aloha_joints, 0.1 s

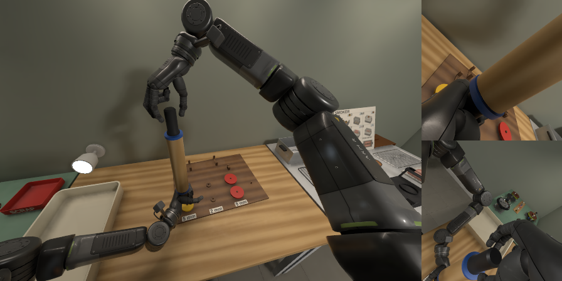R joints 108 17 -71 63 128 -95 -45, 446 -8 478, -5 1 -100, -29 96 3, 43, tips 15 18 124, 24 76 125, 6 76 125, -10 40 66, -22 39 60. L joints 58 30 -106 104 134 48 25, 449 -65 123, 26 -96 -8, -95 -27 14, 5, tips -12 -15 119, 20 -36 71, 6 -35 70, -9 -31 66, -20 -30 63. Torso joints 360. Base. Head -15 36. Camera 80 -23 648, 78 -21 -59, -26 -97 0
[1.019, 0.522, -1.856, 1.817, 2.347, 0.838, 0.436, 0.06, -0.012, -0.015, 0.119, 0.020, -0.036, 0.071, 0.006, -0.035, 0.070, -0.009, -0.031, 0.066, -0.020, -0.030, 0.063, 1.883, 0.290, -1.239, 1.104, 2.227, -1.663, -0.788, 0.45, 0.015, 0.018, 0.124, 0.024, 0.076, 0.125, 0.006, 0.076, 0.125, -0.010, 0.040, 0.066, -0.022, 0.039, 0.060, 0.360, 0.000, 0.000, 0.000, -0.260, 0.628]

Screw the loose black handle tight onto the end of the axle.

[1.028, 0.522, -1.860, 1.824, 2.368, 0.840, 0.417, 0.07, -0.012, -0.015, 0.119, 0.020, -0.037, 0.068, 0.006, -0.037, 0.067, -0.009, -0.033, 0.062, -0.019, -0.033, 0.060, 1.893, 0.328, -1.253, 1.177, 2.195, -1.591, -0.673, 0.39, 0.015, 0.023, 0.124, 0.024, 0.071, 0.125, 0.006, 0.071, 0.125, -0.010, 0.040, 0.066, -0.021, 0.039, 0.060, 0.360, 0.000, 0.000, 0.000, -0.260, 0.628]
